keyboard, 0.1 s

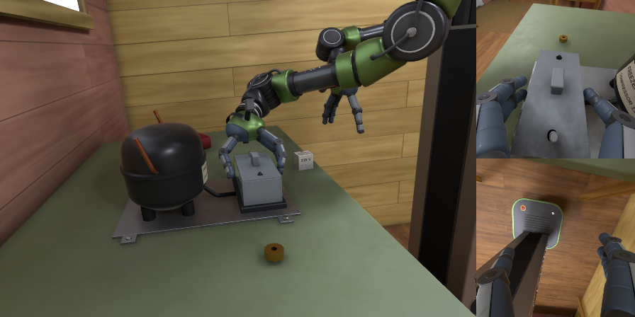R 294 243 963, 0 100 0, -37 0 93, 126, tips 0 -75 146, 12 74 147, -12 74 147. L 17 245 644, 12 57 -81, -99 2 -14, 87, tips 0 53 145, 12 -51 146, -12 -51 147. Base. Camera 1154, -2 32 95, 100 8 0

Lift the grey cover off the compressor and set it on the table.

-
